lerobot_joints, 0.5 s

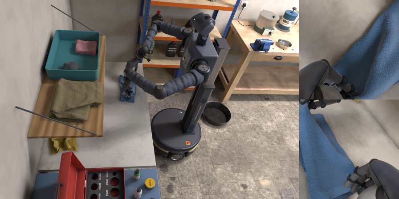R joints 73 51 -95 116 44 -51 49, 497 -132 865, 0 0 -100, 86 51 0, 29, tips 15 25 124, 21 69 126, 4 69 125, -13 70 121, -27 72 109. L joints 82 28 -96 83 83 -78 48, 523 114 870, -58 9 -81, -80 11 58, 3, tips 15 -33 126, 23 -50 126, 4 -51 126, -12 -47 122, -28 -49 110. Torso joints 695. Base. Camera 673 1385 2204, -16 -66 -73, -99 9 13
{"right_j1.pos": 72.8, "right_j2.pos": 51.4, "right_j3.pos": -94.9, "right_j4.pos": 116.5, "right_j5.pos": 44.4, "right_j6.pos": -50.8, "right_j7.pos": 48.7, "right_grip.pos": 31, "right_thumb_x.pos": 15.3, "right_thumb_y.pos": 24.8, "right_thumb_z.pos": 124.0, "right_index_x.pos": 21.0, "right_index_y.pos": 69.0, "right_index_z.pos": 125.5, "right_middle_x.pos": 3.5, "right_middle_y.pos": 69.5, "right_middle_z.pos": 125.0, "right_ring_x.pos": -12.7, "right_ring_y.pos": 69.9, "right_ring_z.pos": 121.3, "right_little_x.pos": -27.5, "right_little_y.pos": 71.9, "right_little_z.pos": 108.9, "left_j1.pos": 81.8, "left_j2.pos": 28.4, "left_j3.pos": -96.3, "left_j4.pos": 83.5, "left_j5.pos": 82.6, "left_j6.pos": -78.4, "left_j7.pos": 48.1, "left_grip.pos": 3, "left_thumb_x.pos": 15.2, "left_thumb_y.pos": -32.9, "left_thumb_z.pos": 126.1, "left_index_x.pos": 22.6, "left_index_y.pos": -50.0, "left_index_z.pos": 125.5, "left_middle_x.pos": 3.5, "left_middle_y.pos": -50.9, "left_middle_z.pos": 126.1, "left_ring_x.pos": -12.1, "left_ring_y.pos": -46.8, "left_ring_z.pos": 122.1, "left_little_x.pos": -28.1, "left_little_y.pos": -49.3, "left_little_z.pos": 109.6, "t1.pos": 694.8, "forward.pos": 0.0, "left.pos": 0.0, "turn_left.pos": 0.0}

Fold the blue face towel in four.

{"right_j1.pos": 72.8, "right_j2.pos": 51.4, "right_j3.pos": -94.9, "right_j4.pos": 116.5, "right_j5.pos": 44.4, "right_j6.pos": -50.8, "right_j7.pos": 48.7, "right_grip.pos": 31, "right_thumb_x.pos": 14.9, "right_thumb_y.pos": 25.4, "right_thumb_z.pos": 124.6, "right_index_x.pos": 20.5, "right_index_y.pos": 69.3, "right_index_z.pos": 124.9, "right_middle_x.pos": 3.5, "right_middle_y.pos": 69.6, "right_middle_z.pos": 125.0, "right_ring_x.pos": -12.7, "right_ring_y.pos": 70.0, "right_ring_z.pos": 121.3, "right_little_x.pos": -27.4, "right_little_y.pos": 71.9, "right_little_z.pos": 108.9, "left_j1.pos": 81.7, "left_j2.pos": 28.3, "left_j3.pos": -96.2, "left_j4.pos": 83.2, "left_j5.pos": 82.7, "left_j6.pos": -78.5, "left_j7.pos": 47.9, "left_grip.pos": 0, "left_thumb_x.pos": 16.7, "left_thumb_y.pos": -58.0, "left_thumb_z.pos": 117.6, "left_index_x.pos": 20.2, "left_index_y.pos": -38.5, "left_index_z.pos": 121.3, "left_middle_x.pos": 4.4, "left_middle_y.pos": -43.7, "left_middle_z.pos": 122.5, "left_ring_x.pos": -12.5, "left_ring_y.pos": -47.3, "left_ring_z.pos": 121.9, "left_little_x.pos": -28.0, "left_little_y.pos": -49.3, "left_little_z.pos": 109.7, "t1.pos": 694.8, "forward.pos": 0.1, "left.pos": 0.0, "turn_left.pos": 0.0}
